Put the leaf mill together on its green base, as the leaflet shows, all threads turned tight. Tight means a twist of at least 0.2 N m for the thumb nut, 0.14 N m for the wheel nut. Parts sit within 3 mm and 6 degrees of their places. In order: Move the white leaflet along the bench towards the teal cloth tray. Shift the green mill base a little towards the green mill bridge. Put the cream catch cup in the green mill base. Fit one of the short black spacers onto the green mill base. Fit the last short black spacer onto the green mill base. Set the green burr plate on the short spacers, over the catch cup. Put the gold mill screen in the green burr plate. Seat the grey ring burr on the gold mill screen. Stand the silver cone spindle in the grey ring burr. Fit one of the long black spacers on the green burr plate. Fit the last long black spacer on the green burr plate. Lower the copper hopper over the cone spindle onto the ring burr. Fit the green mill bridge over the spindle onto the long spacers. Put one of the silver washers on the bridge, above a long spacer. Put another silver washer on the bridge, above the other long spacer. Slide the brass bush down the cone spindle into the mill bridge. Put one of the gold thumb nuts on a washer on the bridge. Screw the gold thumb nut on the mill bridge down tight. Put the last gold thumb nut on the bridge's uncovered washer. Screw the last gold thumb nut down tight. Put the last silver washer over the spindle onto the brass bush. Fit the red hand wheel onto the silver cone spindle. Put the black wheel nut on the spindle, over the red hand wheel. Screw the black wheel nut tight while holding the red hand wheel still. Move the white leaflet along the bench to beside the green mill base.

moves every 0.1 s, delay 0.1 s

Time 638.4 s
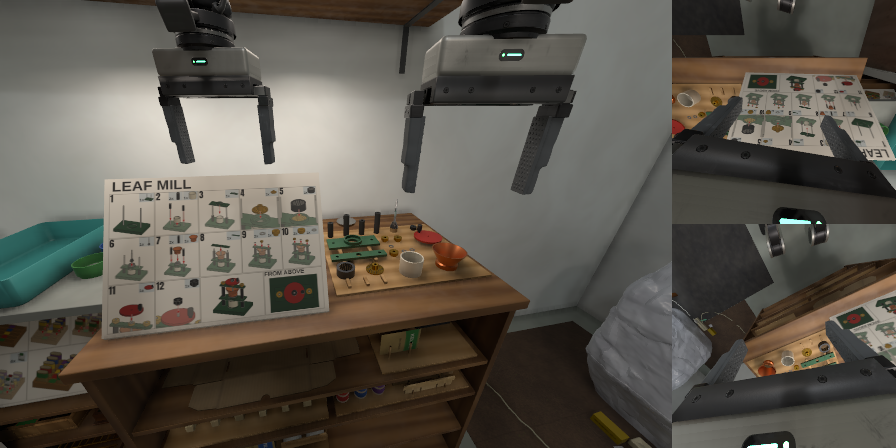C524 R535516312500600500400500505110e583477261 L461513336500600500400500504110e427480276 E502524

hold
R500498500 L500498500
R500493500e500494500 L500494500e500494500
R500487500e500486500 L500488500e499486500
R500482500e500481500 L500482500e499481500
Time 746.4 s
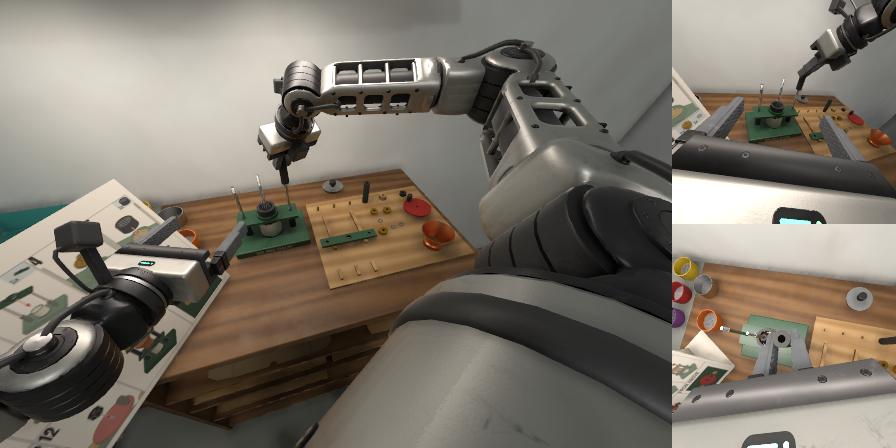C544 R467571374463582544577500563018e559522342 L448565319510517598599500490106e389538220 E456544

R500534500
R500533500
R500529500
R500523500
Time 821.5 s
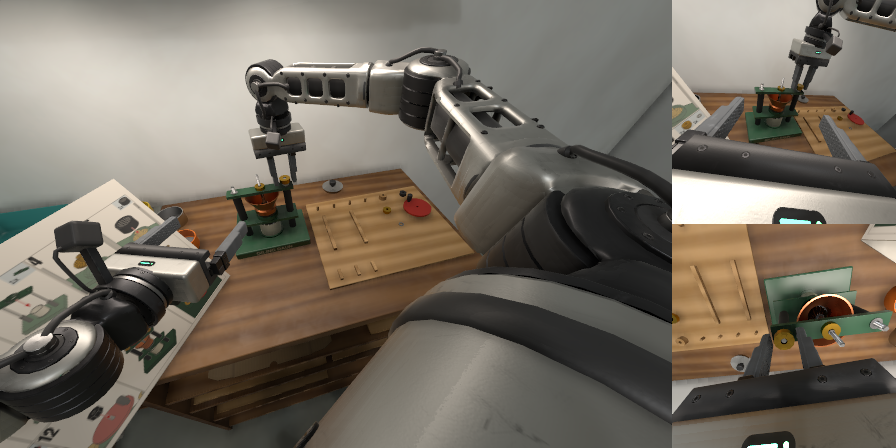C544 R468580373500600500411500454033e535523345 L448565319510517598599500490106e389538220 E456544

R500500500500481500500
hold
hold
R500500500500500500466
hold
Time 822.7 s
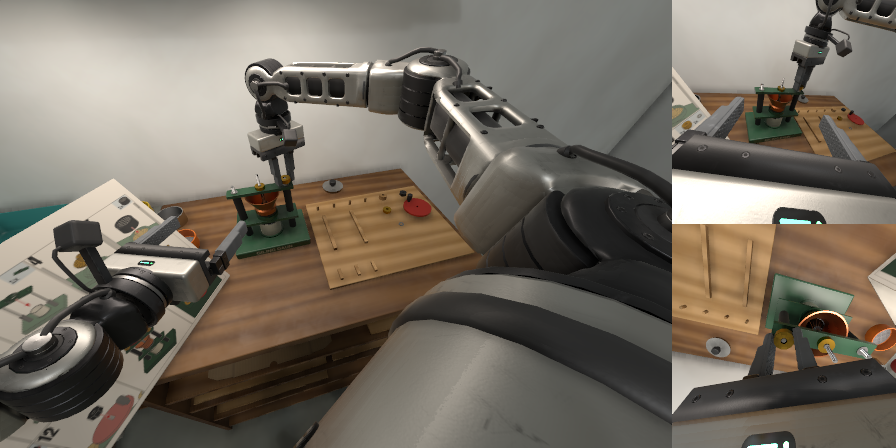C544 R468580373500600500427500431025e534523345 L448564319510517598599500490106e389538220 E456544

R500500500500544500500
R500500500500551500500
R500500500500551500500
R500500500500552500500
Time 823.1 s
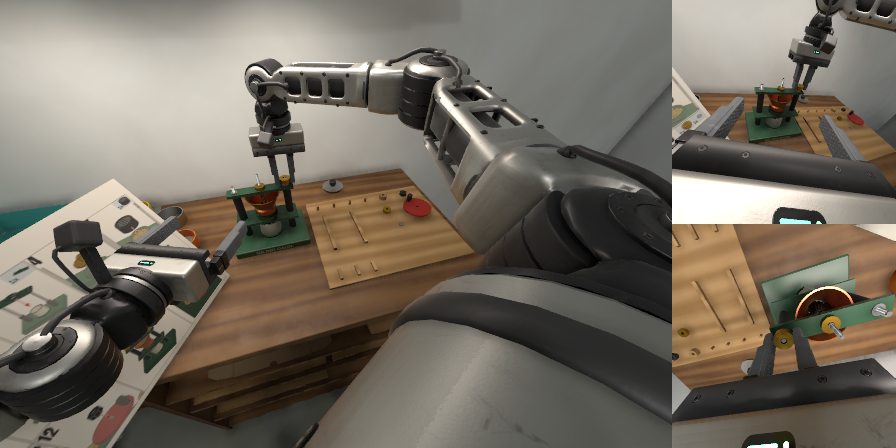C544 R468580373500600500401500486025e534524345 L448564319510517598599500490106e389538220 E456544

R500500500500552500500e499497500
R500500500500551500500
R500500500500551500500
R500500500500552500500
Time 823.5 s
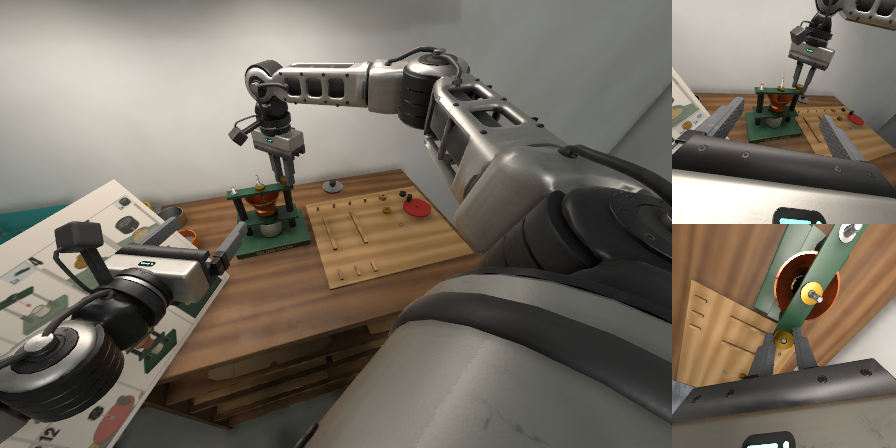C544 R468581373500600500420500560025e534523345 L448565319510517598599500490106e389538220 E456544

R500500500500552500500e501496499
R499500500500551500500
R499500500500551500500
R499500500500552501500
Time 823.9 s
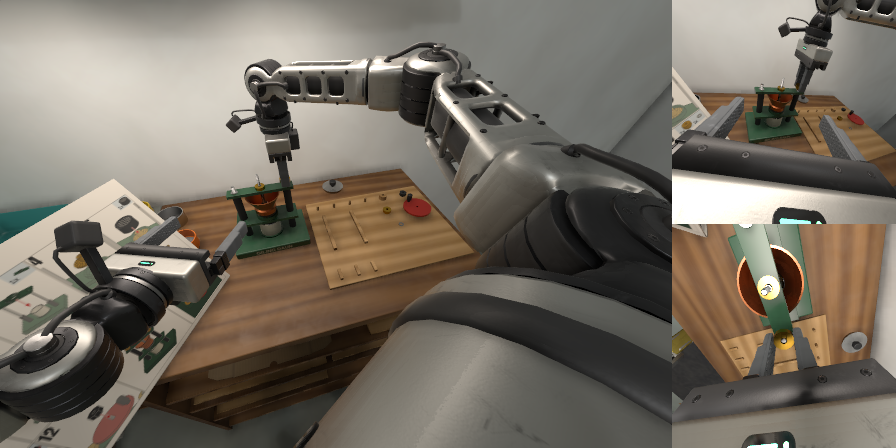C544 R468581373500600500486500599025e534522345 L448565319510517598599500490106e389538220 E456544

R499500500500552500500
R499500501500551500500
R499500501500551500500e500496499
R500500501500552500500
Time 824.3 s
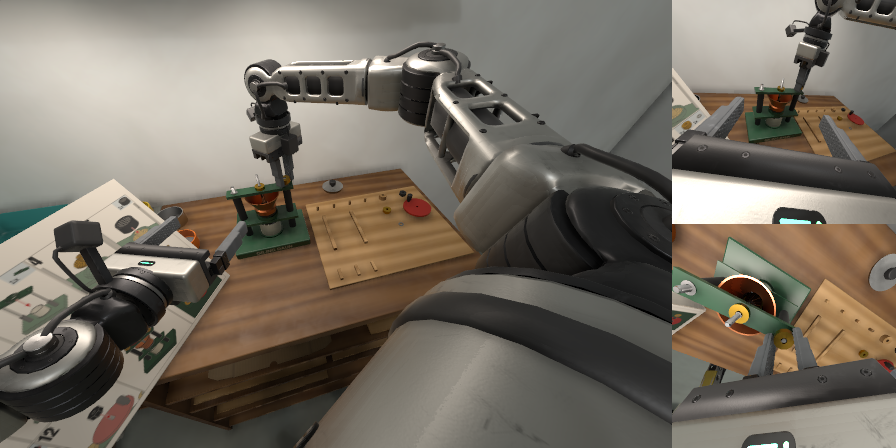C544 R468581373500600500560500580025e534522345 L448564319510517598599500490106e389538220 E456544

R500500501501552500500
R500500501501552500500
R500500501500552500500
R500500501500552500500
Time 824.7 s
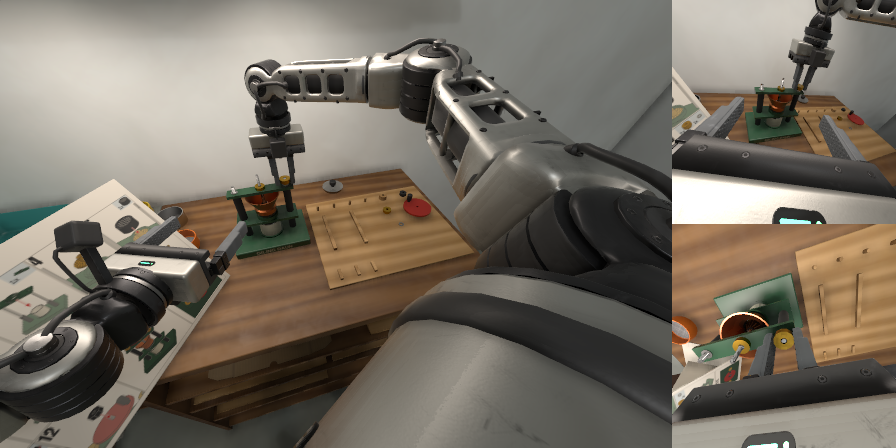C544 R468581373500600500599500513025e534521345 L448565319510517598599500490106e389538220 E456544

R500500501501551500500e500494499
R500500501500551500500
R500500501500552500500
R500500501500552500500
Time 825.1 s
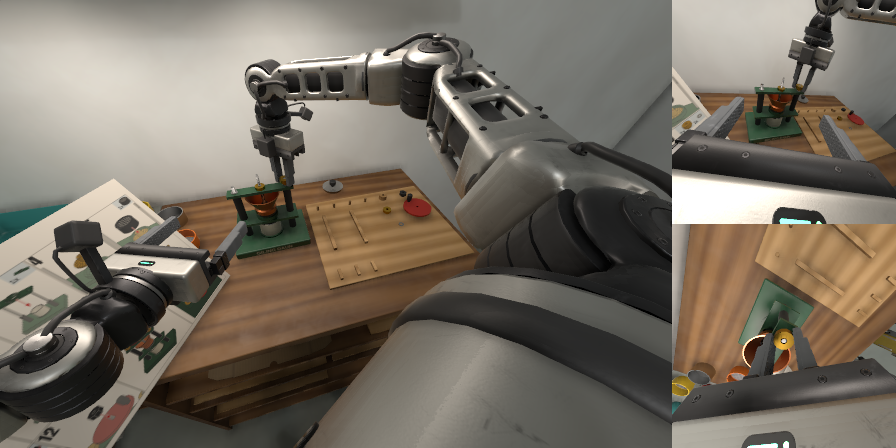C544 R468581373500600500580500440025e534519345 L448565319510517598599500490106e389538220 E456544

R500500501500552500500
R501501501500552500500
R501501501500548500500
R501500501500529500500
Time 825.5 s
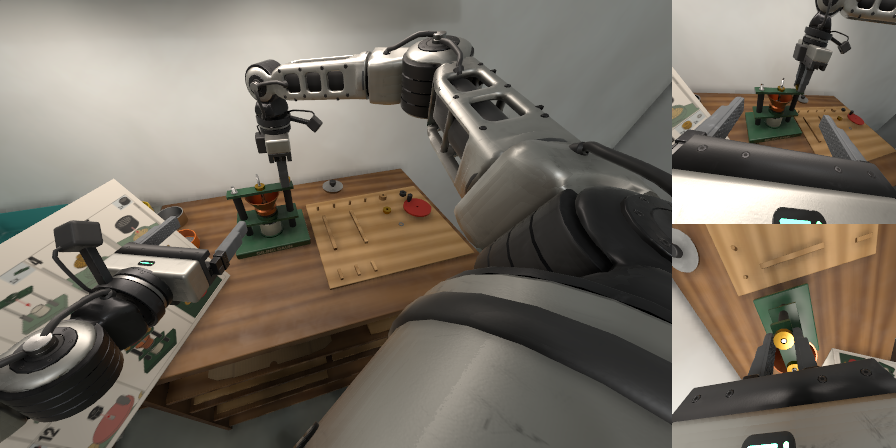C544 R468581373500600500514500401025e534519344 L448564319510517598599500490106e389538220 E456544

R501500501500510500500
hold
hold
R501500500500500500510
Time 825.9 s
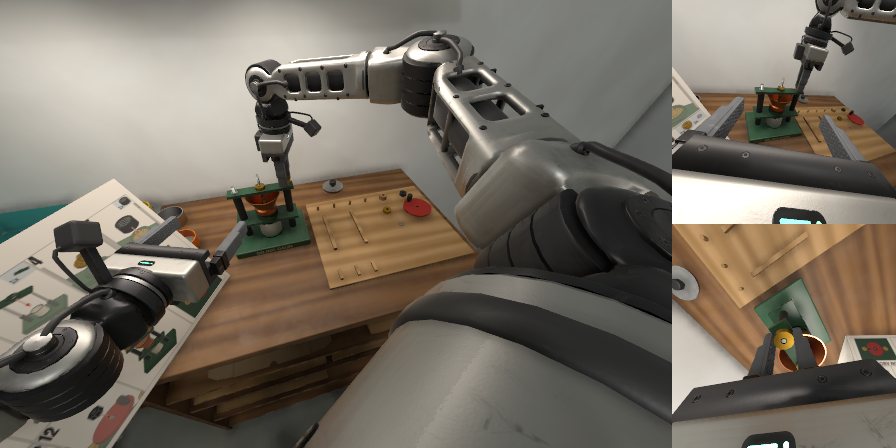C544 R468581373500600500496500400025e534518344 L448564319510517598599500490106e389538220 E456544

R501500500500500500508
R500500500500496500500
R500500500500478500500
R500501500500458500500
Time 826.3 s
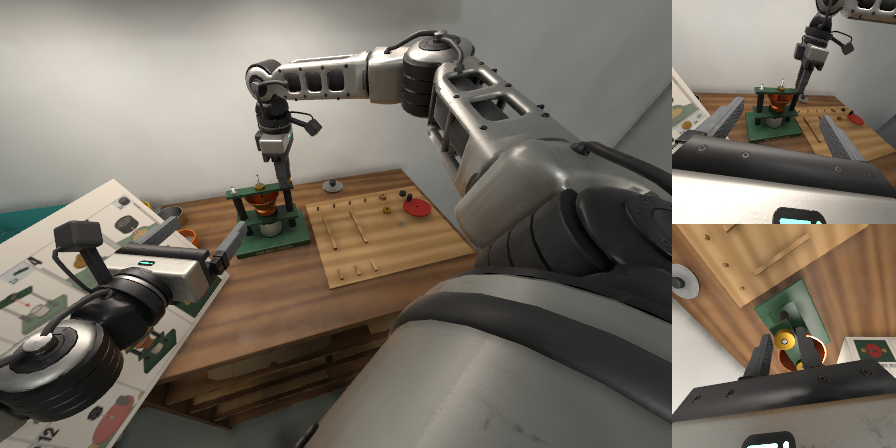C544 R468581373500600500503500400033e534518344 L448564319510517598599500490106e389538220 E456544

R500501500500450500500e499500500
R500500500500449499500
R499499500500448500500
R500500500500448500500
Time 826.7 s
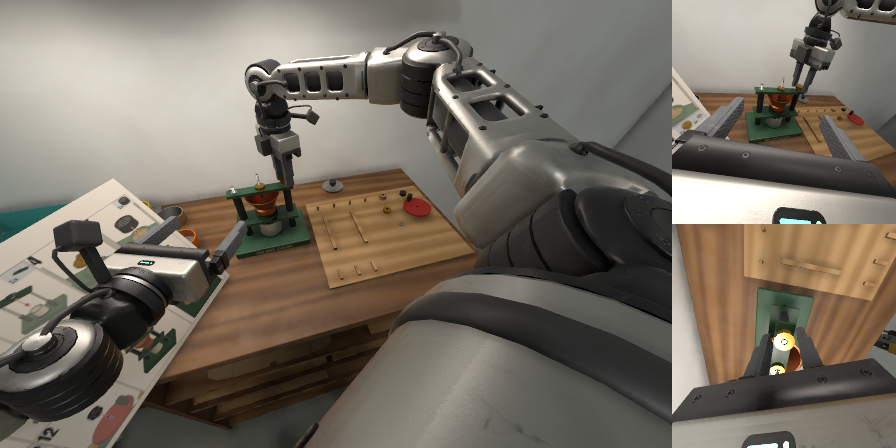C544 R468581373500600500570500429033e534519344 L448564319510517598599500490106e389538220 E456544

R501501500500449500500
R500500500500449500500
R500500500500448500500
R500500500500448500500
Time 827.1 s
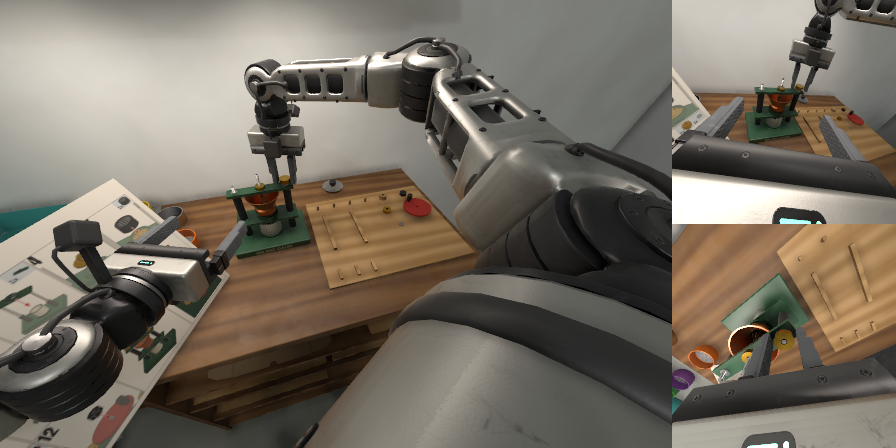C544 R468581373500600500600500499033e534520345 L448564319510517598599500490106e389538220 E456544

R500500500500449500500e500500500
R500500500500449501500
R500500500500448501500
R500500500500448500500
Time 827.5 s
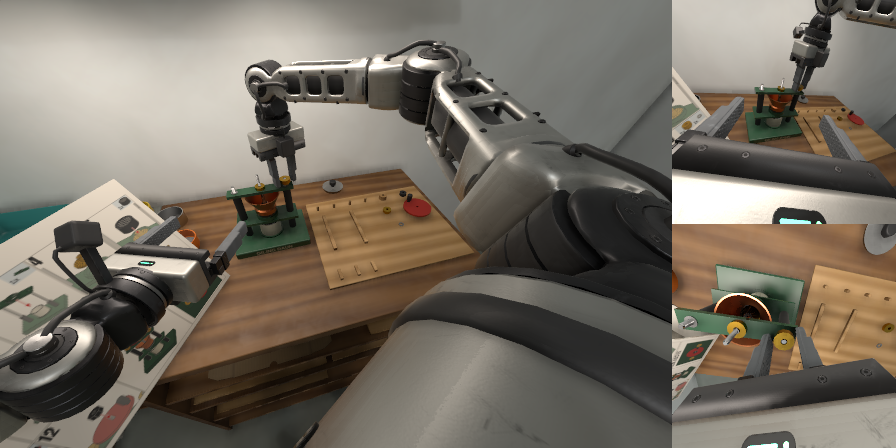C544 R468581373500600500571500570033e534521345 L448565319510517598599500490106e389538220 E456544

R500500500500449500500
R500500500500449500500e499498500
R500500500500448500500
R499500500500448500500
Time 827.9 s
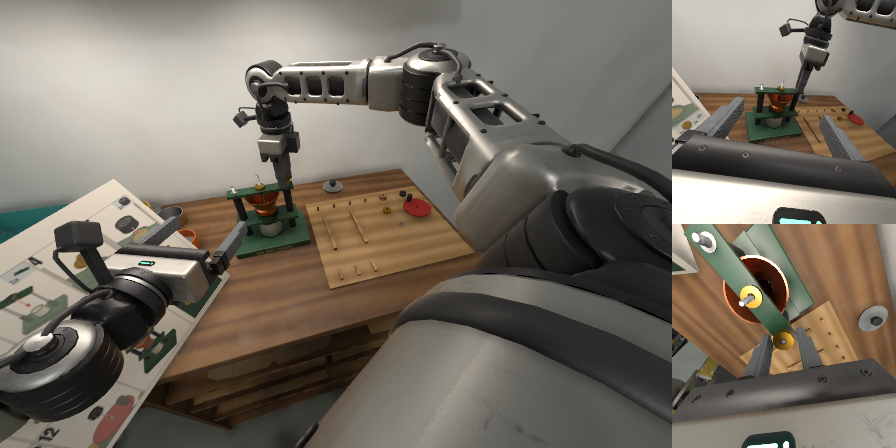C544 R468581373500600500501500600033e534522345 L448565319510517598599500490106e389538220 E456544

R500500500500449500500
R500500500500449500500
R500500500500448500500
R500500500500448500500
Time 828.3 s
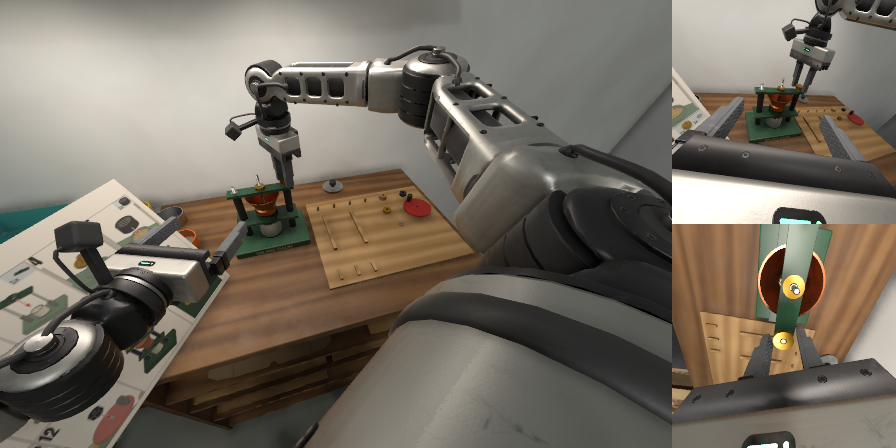C544 R468581373500600500430500571033e534523345 L448565319510517598599500490106e389538220 E456544

R500500500500449500500
R500500500500449500500
R500500500500449500500e500500500
R500500500500448500500
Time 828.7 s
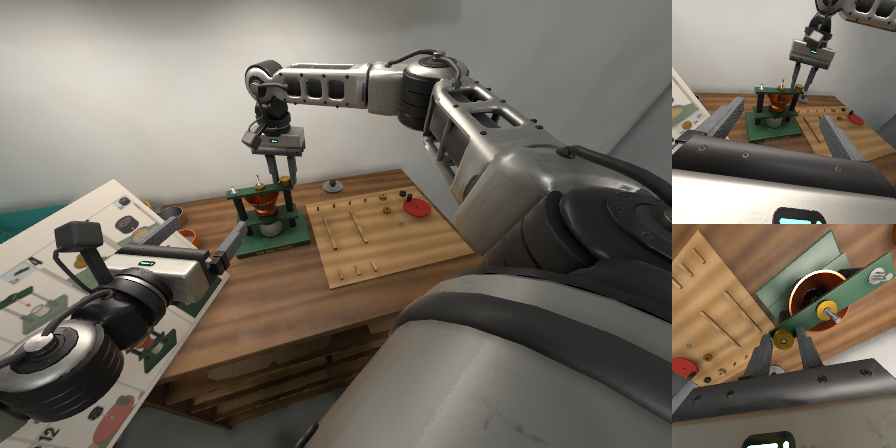C544 R468581373500600500400500501033e534524345 L448565319510517598599500490106e389538220 E456544

R500500500500448500500
R500501500500452500500
R500500500500471500500
R500500500500490500500
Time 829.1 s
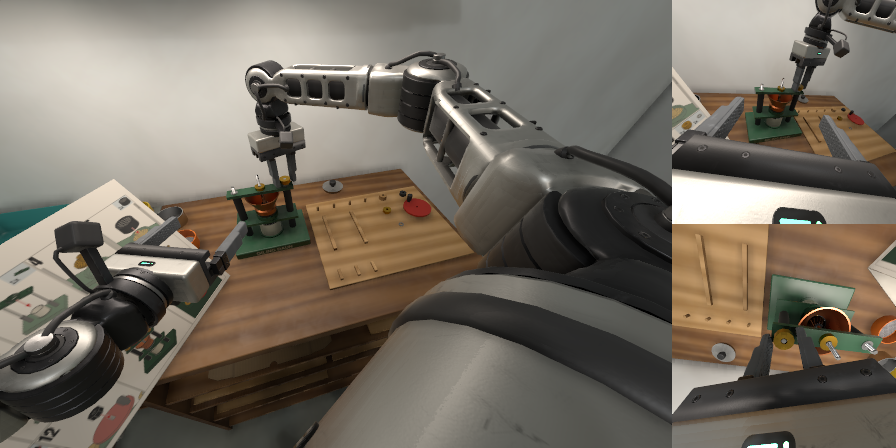C544 R468581373500600500425500434033e534525345 L448565319510517598599500490106e389538220 E456544

hold
R500500500500500500466
hold
hold
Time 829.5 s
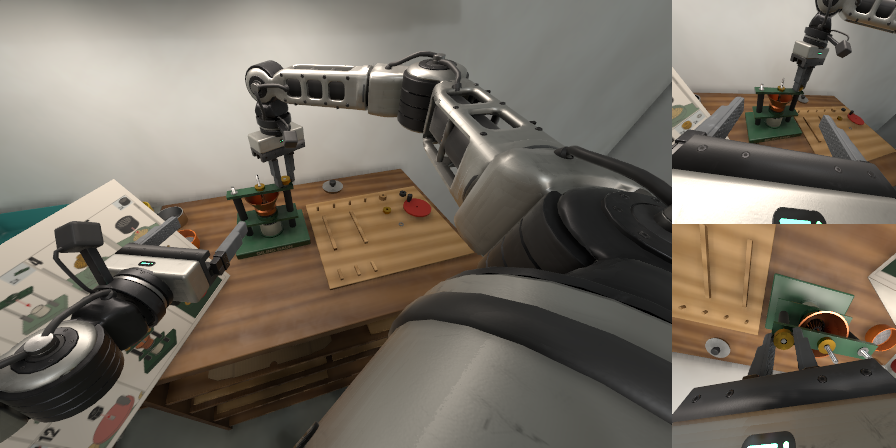C544 R468581373500600500427500431025e534525345 L448565319510517598599500490106e389538220 E456544

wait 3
R500500500500522500500
R500500500500544500500e499497500
R500500500500551500500
R500500500500551500500
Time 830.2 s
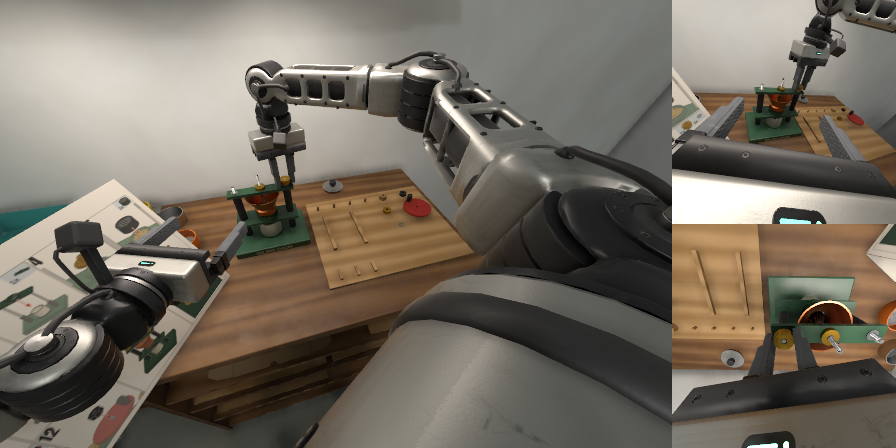C544 R468581373500600500409500459025e534524345 L448565319510517598599500490106e389538220 E456544

R500500500500551500500
R500500500500552500500e501496499
R500500500500552500500
R500500500500551500500
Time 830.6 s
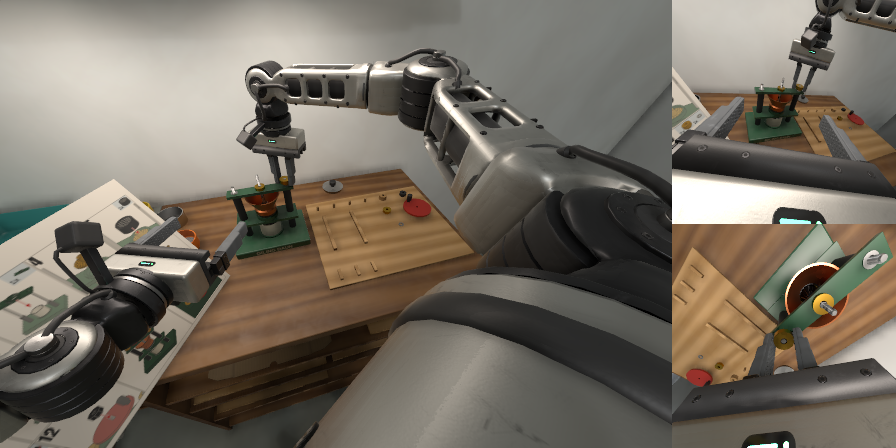C544 R468581373500600500406500535025e534523345 L448565319510517598599500490106e389538220 E456544

R500500500500551500500
R500500500500552500500
R499500500500552500500
R499500500500552500500
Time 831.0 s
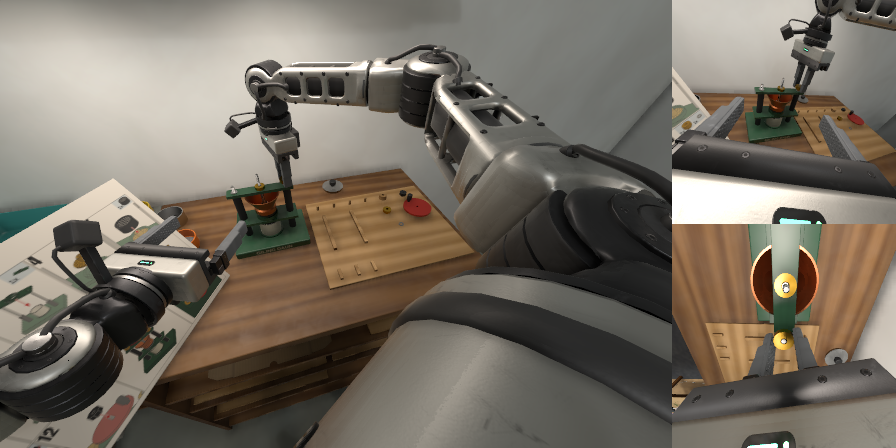C544 R468581373500600500467500595025e534523345 L448564319510517598599500490106e389538220 E456544

R499500500500552500500e500495499
R499500500500551500500
R499500501500551500500
R499500501500552500500
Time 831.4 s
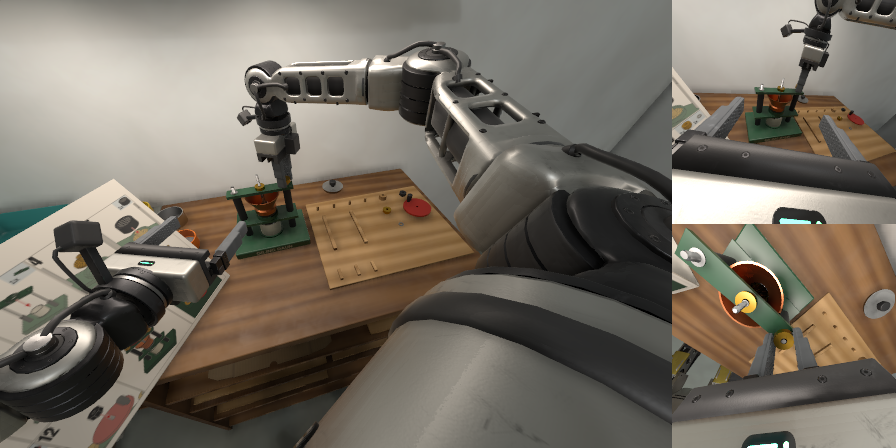C544 R468581373500600500535500594025e534521345 L448564319510517598599500490106e389538220 E456544

R499500501500552500500
R500500501500551500500
R500500501501551500500
R500500501501552500500e501495499
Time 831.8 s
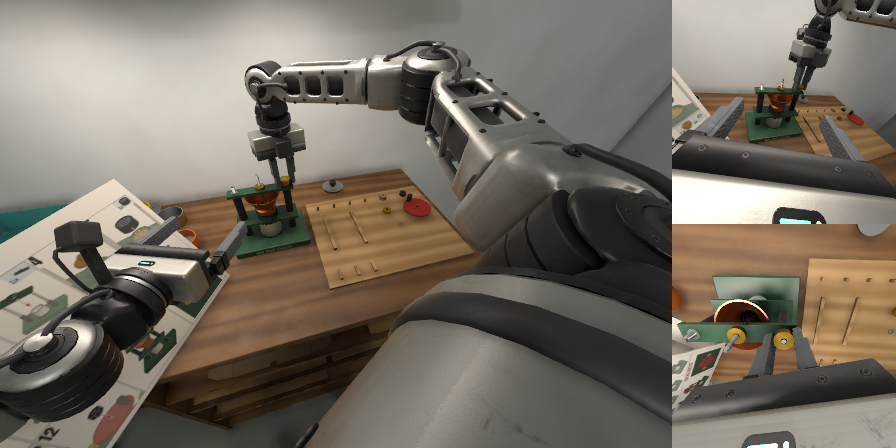C544 R468581373500600500591500542025e534521345 L448565319510517598599500490106e389538220 E456544

R500500501500552500500
R500500501500552500500
R500500501500552500500
R500500501500551500500
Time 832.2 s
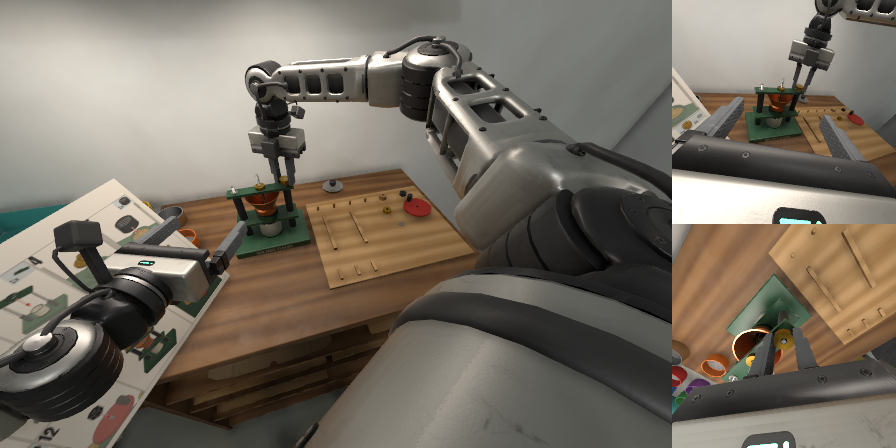C544 R468581373500600500590500456025e534520345 L448564319510517598599500490106e389538220 E456544

R500500501500551500500
R500500501500552500500
R501500501500552500500e500493499
R501500501500548500500
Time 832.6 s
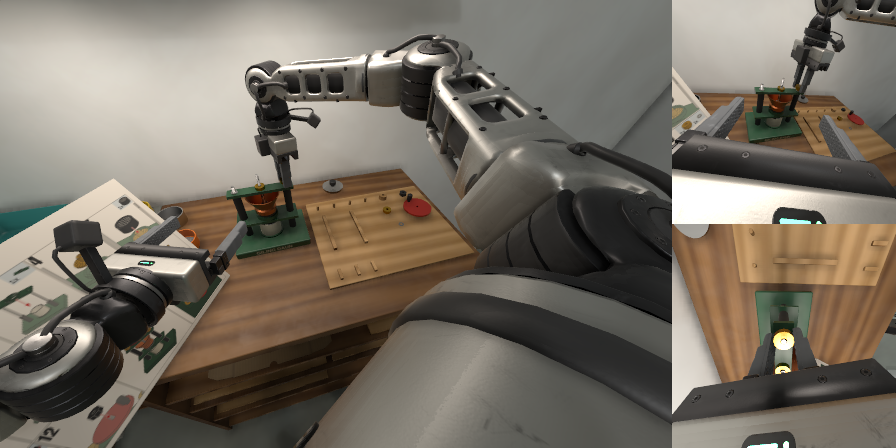C544 R468581373500600500542500409025e534520345 L448564319510517598599500490106e389538220 E456544

R501500501500530500500
hold
hold
R501500500500500500500
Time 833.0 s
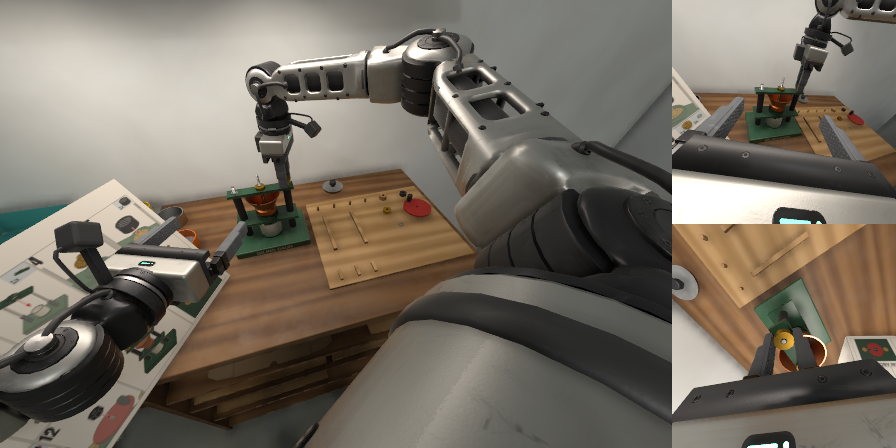C544 R468581373500600500497500400025e534518344 L448565319510517598599500490106e389538220 E456544

hold
hold
R501500500500500500510
R501500501500500500508
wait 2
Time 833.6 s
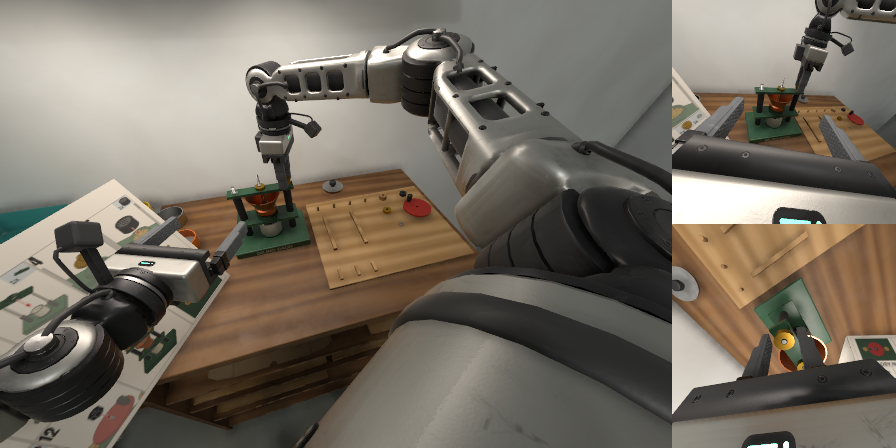C544 R468581373500600500496500400033e534518344 L448565319510517598599500490106e389538220 E456544

R499500499500496500500
R500500499500478500500
R500500500500458500500
R500500500500450500500
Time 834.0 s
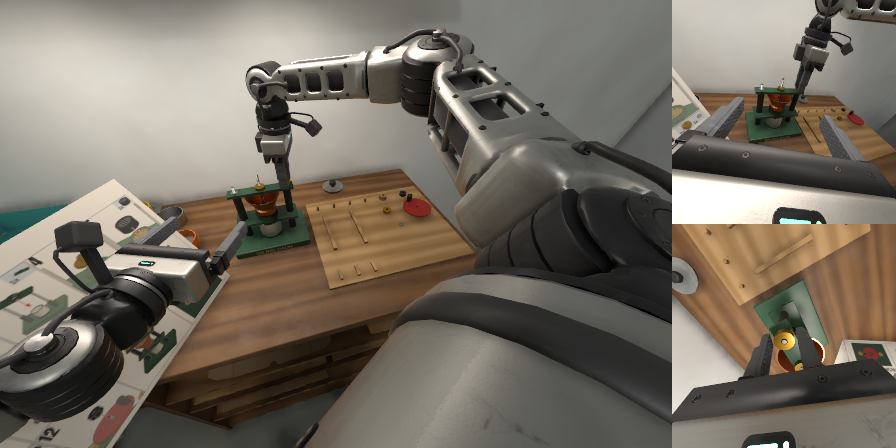C544 R468581373500600500511500401033e534518344 L448565319510517598599500490106e389538220 E456544

R500500500500449500500
R500500500500448500500
R500501500501448500500
R500500500501449500500
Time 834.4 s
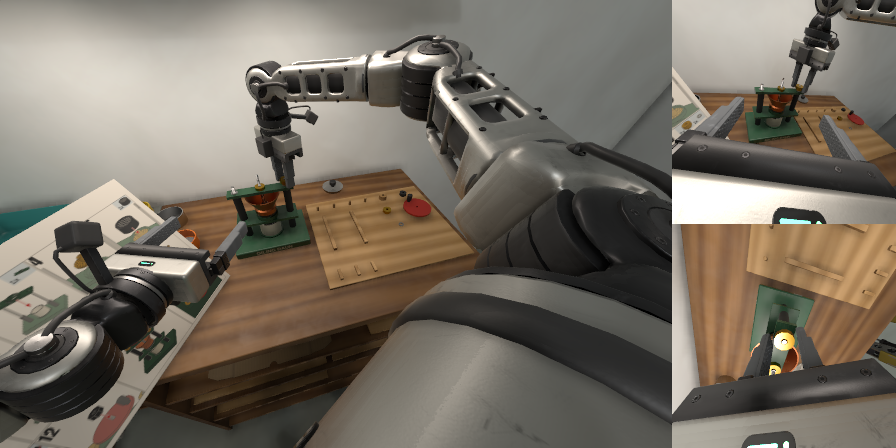C544 R468581373500600499577500436033e534520345 L448565319510517598599500490106e389538220 E456544

R500500500500449500500
R500500500500449500500
R500500500500448500500e499499500
R500500500500448500500
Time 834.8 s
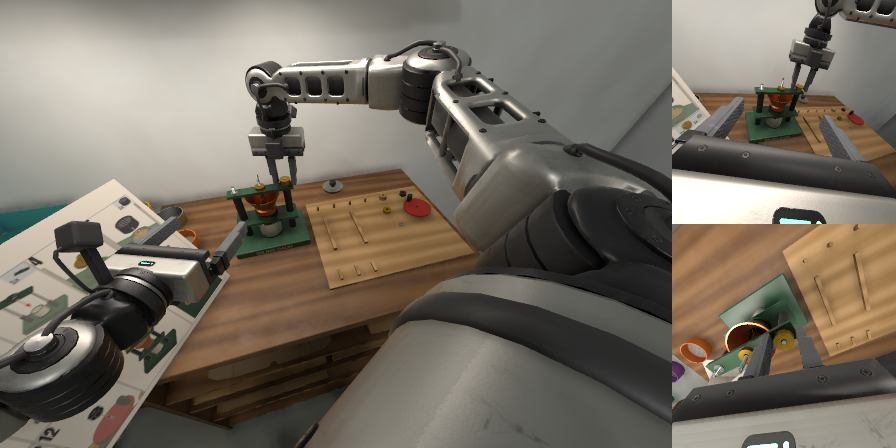C544 R468581373500600500600500509033e534521345 L448565319510517598599500490106e389538220 E456544

R499500500500449500500
R500500500500449500500
R500500500500448500500
R500500500500448500500
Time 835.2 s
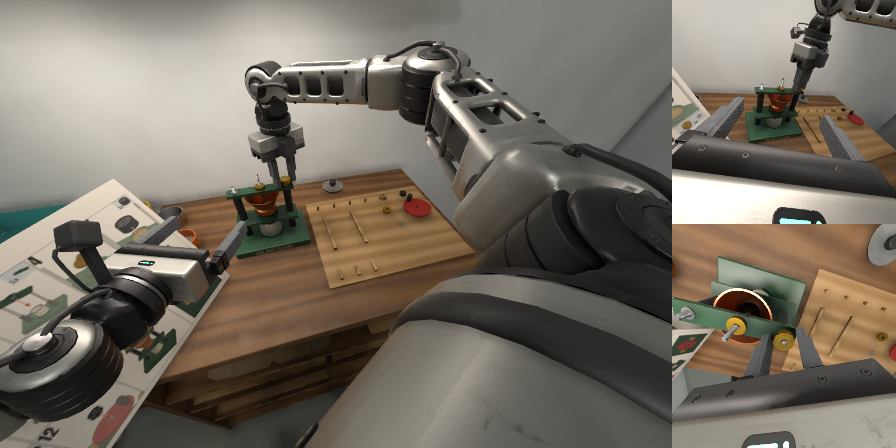C544 R468581373500600500556500583033e534522345 L448564319510517598599500490106e389538220 E456544

R500500500500449500500
R500500500500449500500
R500500500500448500500e500499500
R500500500500448500500
